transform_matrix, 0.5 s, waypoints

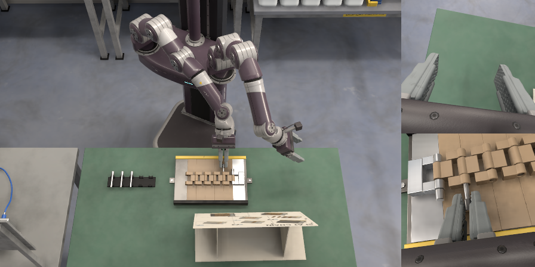R 423 367 35, 65 31 -70, 42 -91 0, 11. L 301 632 161, -29 61 -74, 91 42 -1, 77. Base. Camera 1252 697 1775, -46 -24 -86, -43 90 -2
right matrix: 0.633 0.423 0.649 0.423 0.293 -0.906 0.306 0.367 0.717 -0.003 -0.697 0.035; gripper: 0.011
left matrix: -0.307 0.907 -0.288 0.301 0.674 0.421 0.607 0.632 0.672 -0.008 -0.740 0.161; gripper: 0.077
base: 0.000 0.000 0.000

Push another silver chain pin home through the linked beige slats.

right matrix: 0.632 0.423 0.650 0.435 0.292 -0.906 0.306 0.372 0.718 -0.004 -0.696 0.035; gripper: 0.000
left matrix: -0.307 0.907 -0.288 0.301 0.673 0.421 0.608 0.633 0.672 -0.007 -0.740 0.161
